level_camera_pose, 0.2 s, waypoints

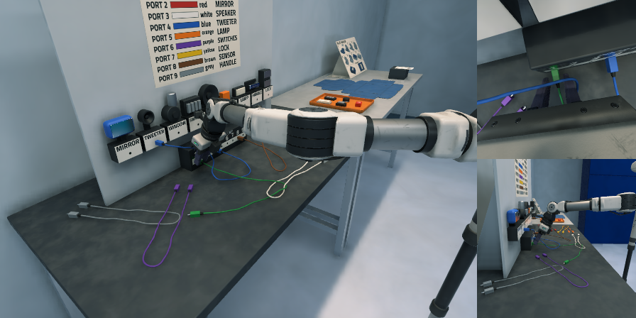R -148 449 854, -37 88 29, 62 0 78, 26. Base. Camera 497, -2 47 88, 100 4 0
R463612464463588529562500578026 B500500500

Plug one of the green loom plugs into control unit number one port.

R464609463463588529562500578027
